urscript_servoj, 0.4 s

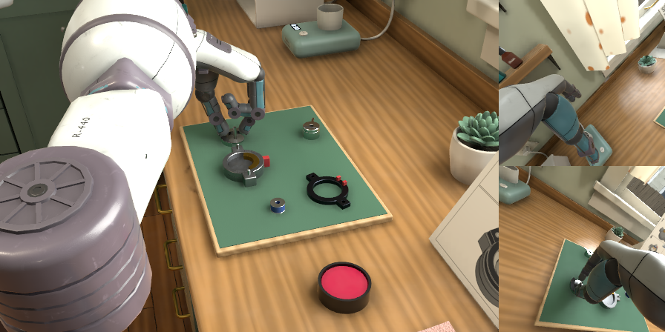R joints 124 22 -84 124 -126 97 -89, 616 111 40, 0 1 -100, 99 10 0, 3, tips 21 41 153, 24 75 155, 8 54 93. L joints 121 61 -46 99 72 -98 29, 755 415 296, 0 0 -100, -100 0 0, 119, tips 22 14 152, 30 -130 154, 6 -130 154. Torso joints 287. Camera 724 -636 491, -9 81 -58, 100 9 -4
servoj([2.1604, 0.3918, -1.4687, 2.1591, -2.1989, 1.6975, -1.5469]) # right
rq_move(248) # right
set_thumb([0.021, 0.041, 0.153]) # right
set_index([0.024, 0.075, 0.155]) # right
set_middle([0.008, 0.054, 0.093]) # right
servoj([2.1053, 1.0711, -0.8014, 1.7314, 1.2594, -1.7133, 0.5066]) # left
rq_move(0) # left
set_thumb([0.022, 0.014, 0.152]) # left
set_index([0.030, -0.130, 0.154]) # left
set_middle([0.006, -0.130, 0.154]) # left
set_torso([0.287])

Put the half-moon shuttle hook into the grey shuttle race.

servoj([2.1619, 0.3968, -1.4666, 2.1574, -2.1965, 1.6945, -1.5523]) # right
rq_move(255) # right
set_thumb([0.021, 0.045, 0.153]) # right
set_index([0.024, 0.072, 0.155]) # right
